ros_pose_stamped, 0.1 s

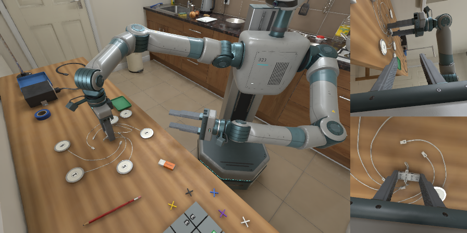R 485 -735 20, 0 1 -100, -74 -67 0, 54. L 454 -466 97, -17 -98 0, 0 0 100, 58. Camera 974 -422 574, -75 -5 -66, -8 100 1
right_pose: {position: {x: 0.4850, y: -0.7354, z: 0.0200}, orientation: {x: -0.915, y: 0.404, z: 0.002, w: 0.002}}
right_gripper: {position: 0.0544}
left_pose: {position: {x: 0.4542, y: -0.4664, z: 0.0968}, orientation: {x: 0.705, y: -0.061, z: -0.063, w: 0.703}}
left_gripper: {position: 0.0577}

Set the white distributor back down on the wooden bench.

right_pose: {position: {x: 0.4838, y: -0.7373, z: 0.0159}, orientation: {x: -0.915, y: 0.404, z: 0.002, w: 0.001}}
right_gripper: {position: 0.0444}
left_pose: {position: {x: 0.4540, y: -0.4664, z: 0.0961}, orientation: {x: 0.705, y: -0.062, z: -0.063, w: 0.704}}
